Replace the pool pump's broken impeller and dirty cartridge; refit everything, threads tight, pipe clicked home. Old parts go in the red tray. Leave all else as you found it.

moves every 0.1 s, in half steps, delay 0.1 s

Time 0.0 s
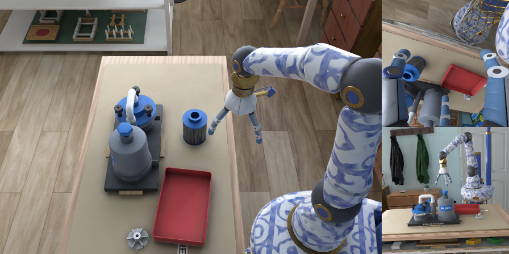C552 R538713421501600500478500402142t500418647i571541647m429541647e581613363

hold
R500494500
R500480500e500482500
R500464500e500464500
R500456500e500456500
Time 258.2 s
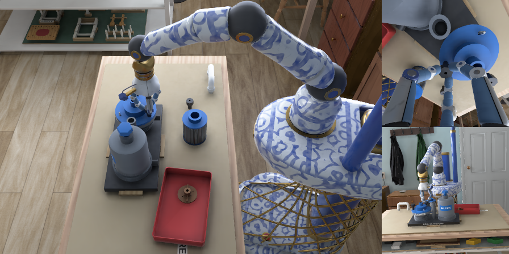C552 R468732456500600500467500594020t500482645i519506646m490513645e536630433

hold
Rt501531480i457487467m527468470
hold
R499500498500504500500
R497500497500518500500t501531479i457488466m526467469
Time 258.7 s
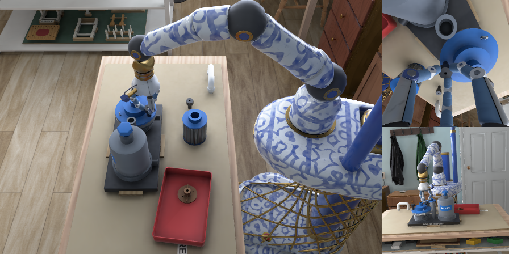C552 R467732456500600500464500593020t500482645i519506646m489513645e536630434

R495500497500534500500t501531479m526466469
R500500500500500500500t501531480
Rt501531480i457489467m525465469
Rt501531480i457489467
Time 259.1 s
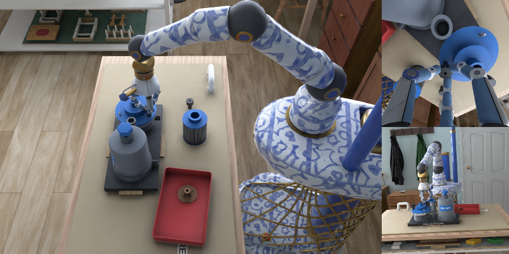C552 R467732456500600500468500595020t500482645i518507645m488512645e536630433

Rt501531480
Rt502531479m526465468
Rt502530481i458487468m527466469
Rt501515492i479491488m514481488
R500500500500504500500t500499500i499500500m501500500
Ri500501500m499500500
Rt500499500i500502500m498501500
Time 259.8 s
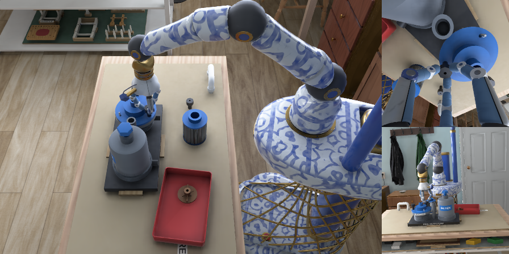C552 R467732456500600500468500595023t500479646i520506646m487513646e536630433

R500496500t500499500i500502500m498500500
R500490500t500497500i501502500m497500500
R500480500t500494500i503505500m492501500
R502470499m491501500
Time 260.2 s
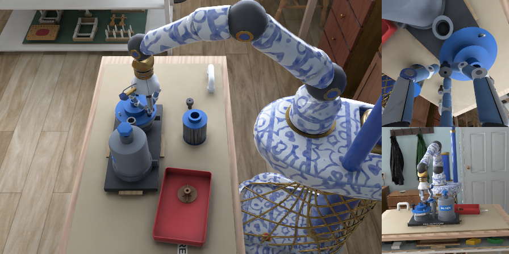C552 R467730456500600500469500595028t500477646i521509646m484514646e536629433

R508462504500490500500t500497500m493500500
R514458512500476500500
R532470527500452500500
R552490542502426499500m500500501
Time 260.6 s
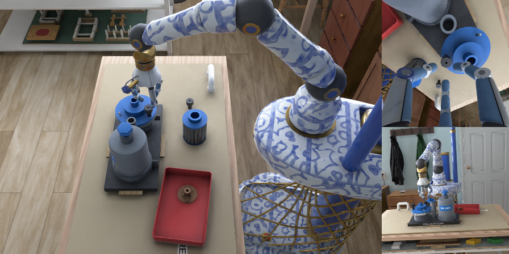C552 R470722457500600500456500590038t500473646i523513646m477514646e540625434

R560512550502408499500
R563528551500402500500i500501500
R558540548500400500500
R557546547502398499500
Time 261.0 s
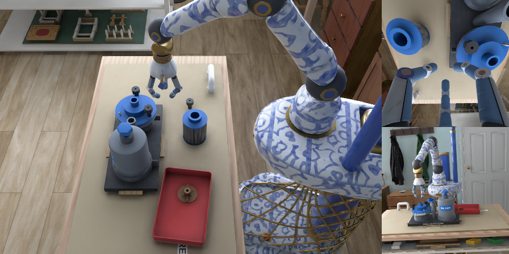C552 R483726468499600500409500541038t500473646i523513646m477514647e547619443

R555550545502398499500
R555554547502398499500
R555554545502400499500
R551552540502404499500
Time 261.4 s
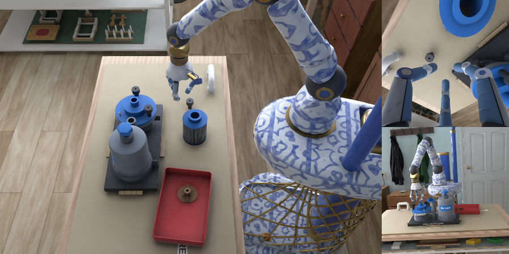C552 R495737479500600500406500465038t500473646i523514646m477514647e550618454

R542546533500418500500
R529534524500440500500
R515520514502466499500
R506508504502486499500
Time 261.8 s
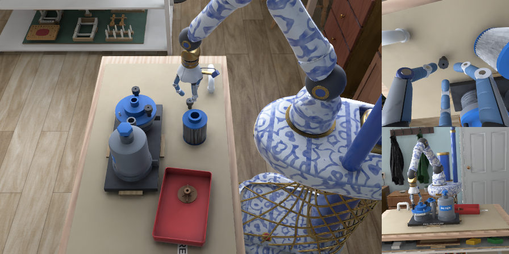C552 R503747485500600500439500420038t500473646i523514646m477514647e551621465

hold
hold
R498520501
R497538503
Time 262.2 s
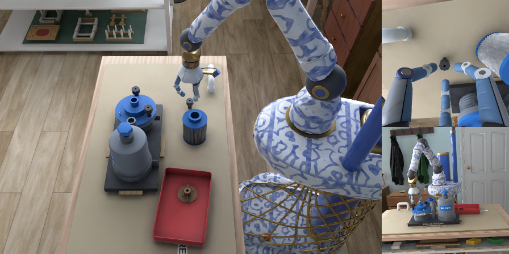C552 R503749485500600500441500419038t500473646i523514646m477514647e550622466

R497542503
R498536501
R500520500
R500506500500500500500
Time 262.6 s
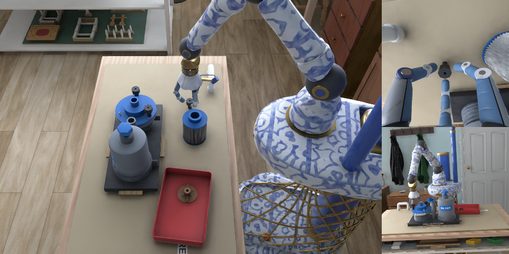C552 R503756486500600500441500419038t500473646i523514646m477514647e546626468

hold
hold
R500500500500502500500t500504501i496498501m505497500
hold
Rt500504500i496497500m505497500
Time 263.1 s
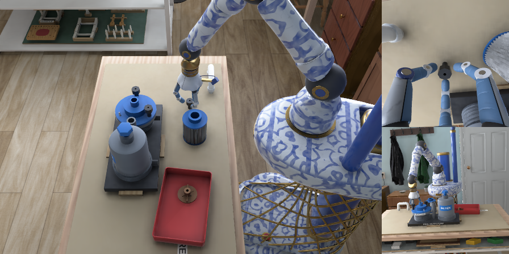C552 R503756486500600500440500420034t500475647i522513647m479513647e546626468

Rt500506500i495497500m505497500
Rt500506500i495497500m505497500
Ri495497500m505497500
Rt500503499i496497498m505497498
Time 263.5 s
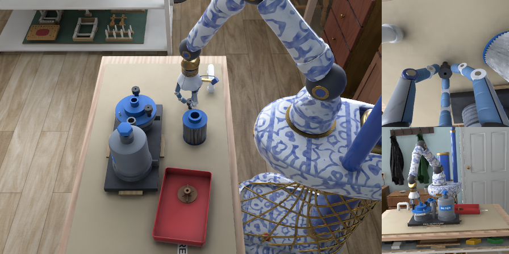C552 R503756486500600500440500420025t500480647i518511648m483511648e546626468

R500496500t500509495i489493493m512492493
R497478499500498500500t500514492i482489489m518489488
R493456498500492500500t500516492i480489489m519488488
R478440490500474500500t500514494i484491492m516490491
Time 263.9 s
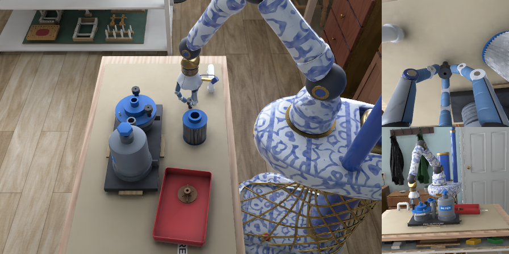C552 R502754486500600500441500420022t500480647i517509646m484509647e547625467

R460434481500454500500t500511495i487493493m512492493
R445430472500436500500
R433428467500426500500t500513494i486491492m514491492
R430428466499422498500t500514493i484490491m517490490
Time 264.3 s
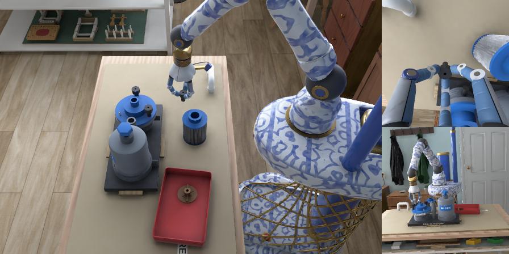C552 R492738481500600500477500403022t500480646i516510646m484509646e551620465

R430428466499422498500t500516493i483488490m519489489
R428430467498422501500
R426436465499422503500t500515493m518488489e475518495
R420444461501420502500
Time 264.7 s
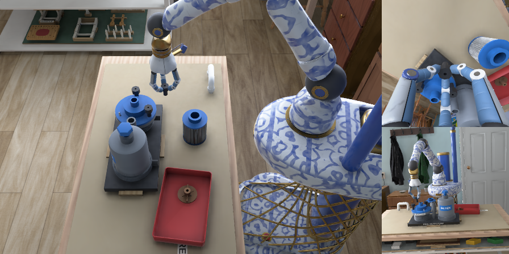C552 R476722473500600500536500407021t500480646i516510646m485510646e548623464

R414456456500420500500
R408472456500420500500
R406490457501420502500
R410510458501420502500
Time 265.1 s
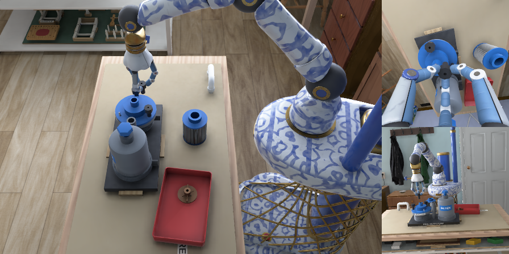C552 R460714465501600500579499439021t500480646i516509646m485509646e538632463

R417524460499422503500
R443532472498442501500
R469534483500460500500e470568497
R485524492501476502500e487548519
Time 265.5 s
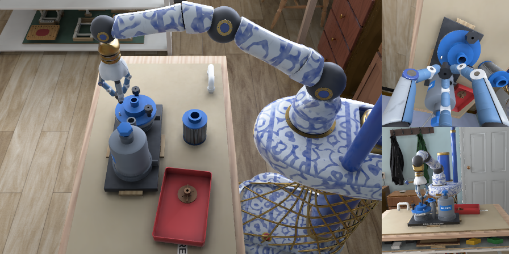C552 R443718457501600499599499488021t500480646i516509646m485509646e524652457

R492508502t500513494i486490492m515490492e497522516
R496500501t500511495i489491494m512491493
hold
hold
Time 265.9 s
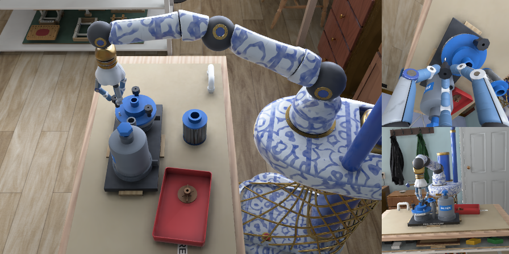C552 R441721456500600500600500499022t500480646i516509646m484509646e522658459

hold
hold
hold
R502514499501500502500
R503528497
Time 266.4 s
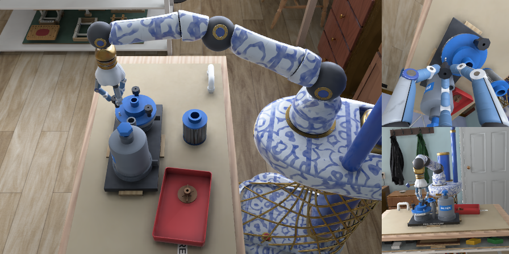C552 R441721456500600500600500499022t500480646i516509646m484509646e522658459

R503534497
R501532497
R500518500
hold
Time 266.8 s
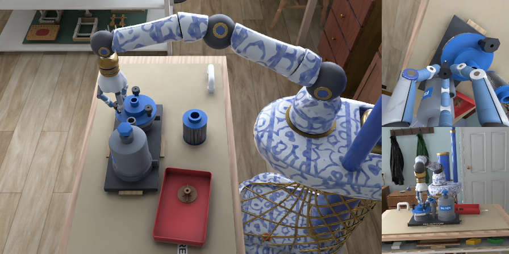C552 R441728455500600500600500499022t500480646i516509646m484509646e523658461

R500500500
hold
hold
hold
R500504500500502500500
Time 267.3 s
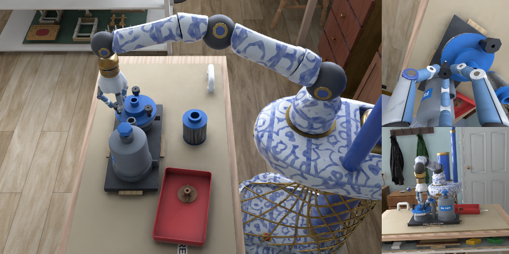C552 R441728455499600500600501499022t500480646i516509646m484509646e523659461

R501510502t500513494i488491493
R499514503500502500500
R498512501
R500508500
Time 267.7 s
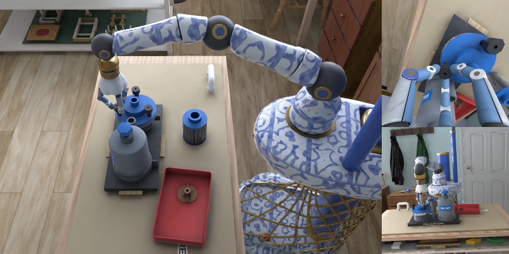C552 R441731455500600500600500498022t500480646i516509646m484509646e522660462

R500504500500506500500
R499500503500530500500i488489493m514489492
R499500503500558500500t500514493i486488491m516488490
R499500503500584500500t500516493i484487490m518487489
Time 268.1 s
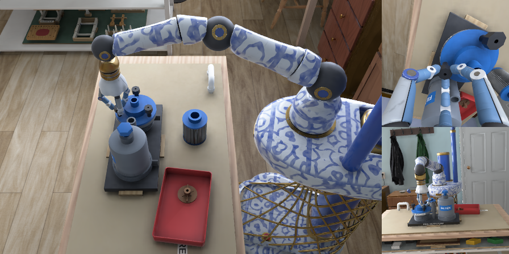C552 R441731455500600500598500482022t500481646i516510646m484510646e522660461

R499500503500602500500t500517492i483486489m519486488
R499500503500610500500
R499500503500612500500
R499500503499614498500
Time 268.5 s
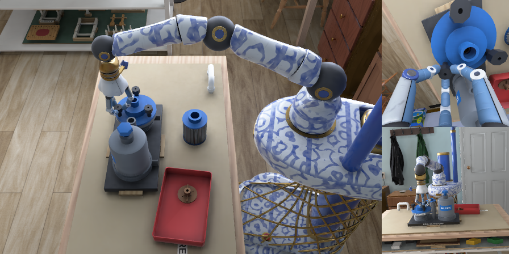C552 R441731455500600500558500419021t500481646i516510646m484510646e522658460

R499498504499612498500
R499498504500612500500
R501498504500612500500e501496497
R501498504500614500500
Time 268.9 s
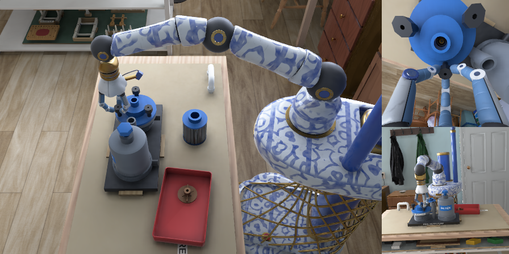C552 R441731455500600500467500405021t500481646i516510646m484510646e522657457

R501498504500612500500
R501498504500612500500
R501498504500612500500
R501498504500614500500
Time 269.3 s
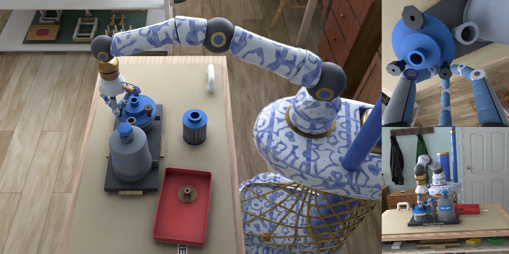C552 R441732455500600500412500452021t500481646i516510646m485510646e522657455

R501498504500612500500
R501498504498610501500
R501498502498612501500
R503498501500614500500
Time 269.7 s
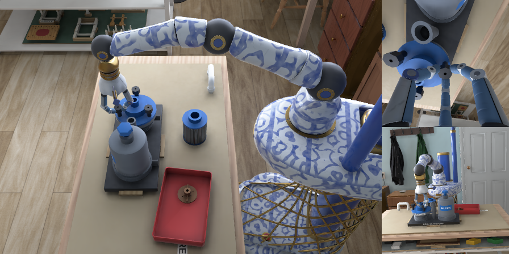C552 R441732455500600500406500534021t500480646i517509646m485509646e522656453

R503498501500612500500
R501498502500612500500
R501498502500612500500e499500496
R501498502500610500500m517486489
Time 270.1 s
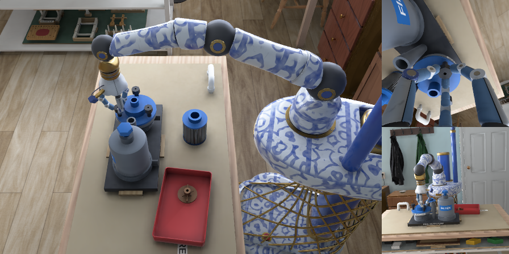C552 R442732456500600500474500597021t500480646i517508646m485509646e522655450

R501498502500610500500
R500498500500610500500
R500498500500612500500
R500498500500610500500
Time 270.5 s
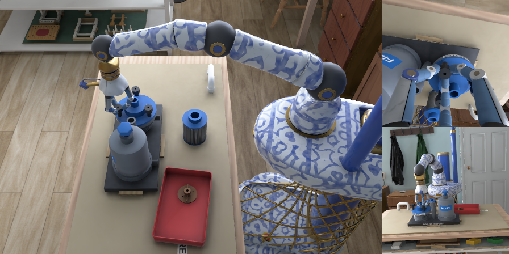C552 R442732455500600500546500589021t500480646i516508646m484509646e522655449

R501498502500610500500
R499498503500610500500
R499498503500606500500
R499498503500580500500
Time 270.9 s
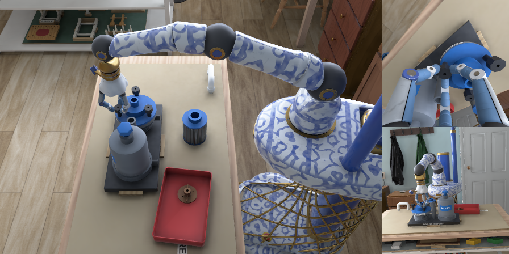C552 R442732455500600500599500516021t500480646i516509646m484509647e521654445

R501500502500552500500e493504473
R501502504499540498500e491520446
R501500502502534499500i485487490e488528437
R499498503503518501500
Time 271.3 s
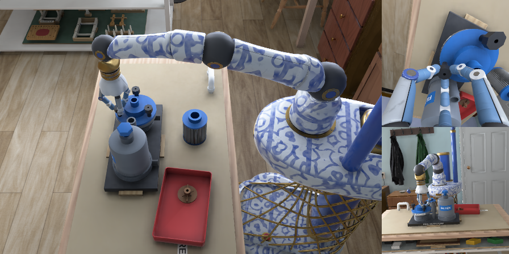C552 R442732455500600500598500481021t500480646i515509646m484508647e520657435

R499498503
R499498503500500500500
hold
R500500500
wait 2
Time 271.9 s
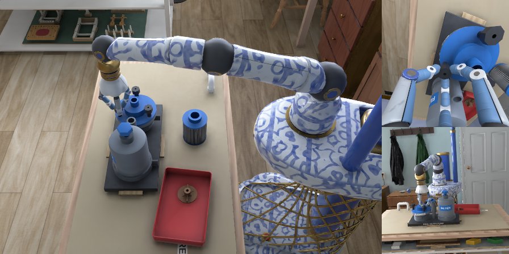C552 R442732455500600500598500479021t500480646i516509646m484509647e520658434

hold
R500500500500500500500
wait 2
Ri485486490
Rt500516492i486488491m517488489
R499500503500498500500t500507497i494494497m508494496
R499498503t500499500i500501500m500500501
R499498503500498500500i501500500m499500500
Rt500498500i501500500m499500500
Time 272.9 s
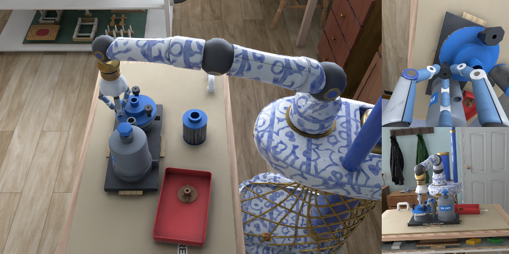C552 R442731455500600500598500479023t500479646i516510646m483509647e520658434

R499498503t500498500i502500500m499500499
R499494503500498500500t500497500i503501499m498501499
R500492500500478500500t500498500m498501499
R500494500500450500500
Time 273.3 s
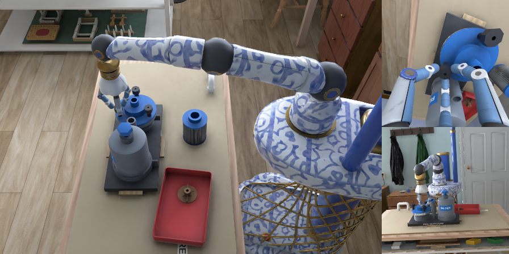C552 R441731456500600500599500483030t500476647i519511646m480511647e520658435

R500498500500424500500m498501500
R500500500500402500500i501500501
R500500500501392502500
R500500500501390502500i501500501
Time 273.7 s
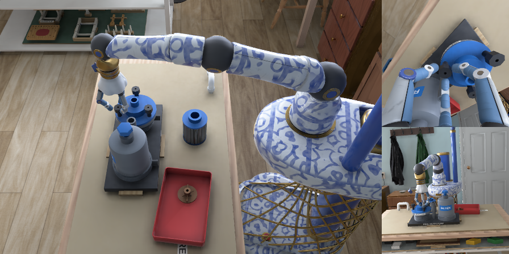C552 R441730456500600500590500544032t500476647i521512646m479512647e520657437

R502500499502390499500
R500500500502388499500
R500498500500388500500
R500498500500388500500e502498506
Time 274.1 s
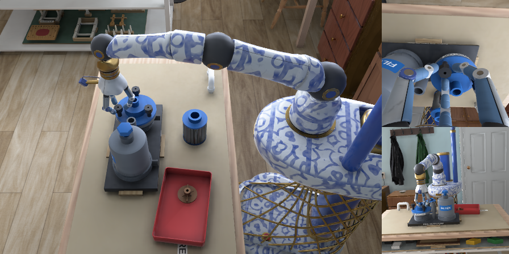C552 R441731456500600500537500593033t500476647i521512647m478512647e520656439

R500500500500388500500
R500500500500388500500
R501500502500390500500t500499500
R502500499500390500500
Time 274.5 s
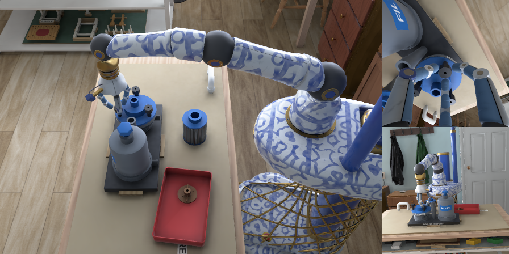C552 R441730455500600500454500589033t500476647i521512647m478512647e521656440

R500500500500390500500
R500500500500388500500
R500500500500388500500
R500498500501390502500
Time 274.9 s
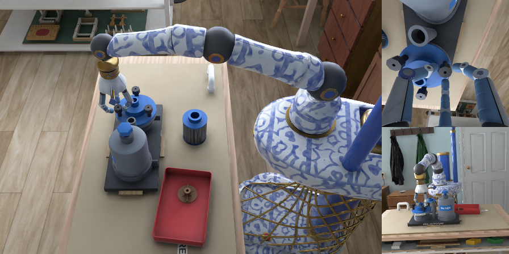C552 R441731455500600500401500514033t500475647i521512647m478512647e521655444

R500498500501390502500
R502498499500388500500
R500500500502390499500
R500500500502388499500
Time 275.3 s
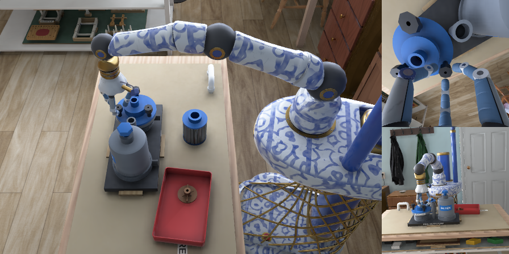C552 R441730455500600500417500444033t500475647i521512647m478512647e521654446

R500500500500390500500
R500500500500392500500
R500500500500390500500
R500500500500390500500
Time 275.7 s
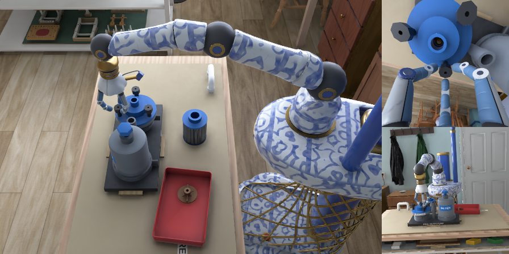C552 R441730455500600500499500400034t500475647i521512647m478512647e521655449

R500500500501390502500
R500498500501390502500
R502498499500390500500
R500500500500390500500
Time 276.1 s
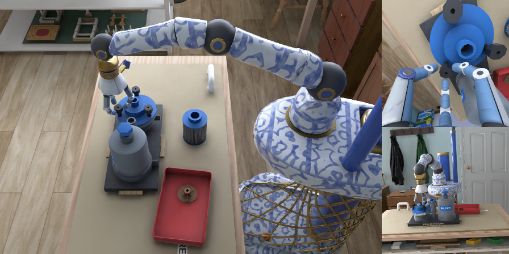C552 R441730455500600500574500433034t500475647i521512647m478512647e522655452

R500500500500412500500
R500500500501442502500
R502502499500460500500e503502516
R502502499501464497500e504522539
